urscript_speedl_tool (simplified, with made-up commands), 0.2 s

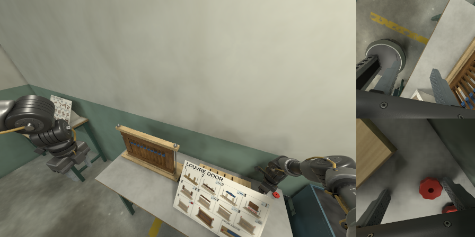R 537 821 368, 0 100 0, 80 0 60, 93. L -392 452 281, 0 100 0, 23 0 97, 54. Base. Camera 836, 0 56 83, 100 0 0

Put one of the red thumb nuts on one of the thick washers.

right: speedl(in_tool([0.000, 0.000, 0.000, 0.00, 0.00, 0.00]), a=5)
right: rq_move(131)
left: speedl(in_tool([0.000, 0.000, 0.000, 0.00, 0.00, 0.00]), a=5)
left: rq_move(131)
set_base([0.000, 0.000, 0.00])
